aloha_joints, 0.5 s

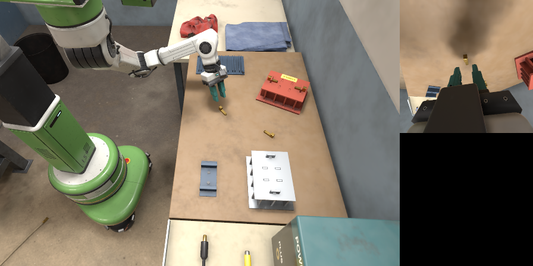R joints -103 41 77 112 -62 -100 -135, 675 195 75, 27 -26 -93, 69 72 0, 28. Torso joints 484. Base. Camera 738 -501 823, -12 55 -83, 98 18 -3
[-1.794, 0.724, 1.351, 1.961, -1.086, -1.739, -2.356, 0.30, 0.484, 0.000, 0.000, 0.000]

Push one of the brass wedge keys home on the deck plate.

[-1.846, 0.663, 1.420, 1.913, -1.015, -1.687, -2.280, 0.30, 0.484, 0.000, 0.000, 0.000]
